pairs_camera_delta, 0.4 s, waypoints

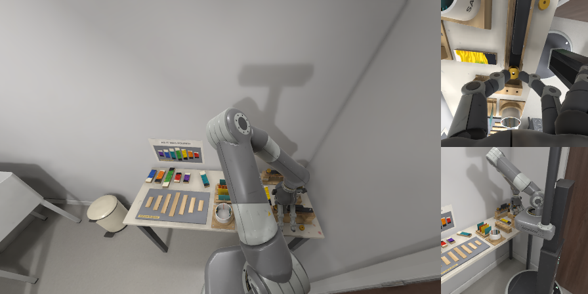R 316 318 804, 0 74 67, 2 67 -74, 15, tips 0 -20 176, 30 125 157, 0 18 178, -30 124 157. Base. Camera 923, 0 -74 -67

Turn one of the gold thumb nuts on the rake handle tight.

position x=-2 y=+2 z=+2 rotation rx=-0.2 ry=+38.9 rz=+35.3 grip=+1 thumb thumb_x=+0 thumb_y=-1 thumb_z=+0 index index_x=+0 index_y=+0 index_z=+0 middle middle_x=+0 middle_y=+0 middle_z=+0 ring ring_x=+0 ring_y=+0 ring_z=+0 | base forward=+0 left=+0 turn_left=+0.0
